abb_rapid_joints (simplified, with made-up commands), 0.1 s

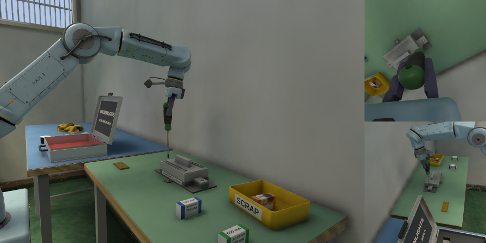R joints -4 38 -11 63 -27 113 -20, 623 -1 214, -21 8 -98, 39 92 -1, 31. Torso joints 430. Base. Camera 192 -733 278, 56 82 -12, 83 -56 1
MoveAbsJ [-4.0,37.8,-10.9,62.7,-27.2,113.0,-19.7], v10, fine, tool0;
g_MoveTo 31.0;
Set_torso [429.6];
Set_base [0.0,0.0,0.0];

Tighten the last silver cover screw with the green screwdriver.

MoveAbsJ [-3.8,37.4,-8.6,62.9,-30.8,113.4,-29.1], v100, fine, tool0;
g_MoveTo 22.3;
Set_base [0.1,0.0,0.0];
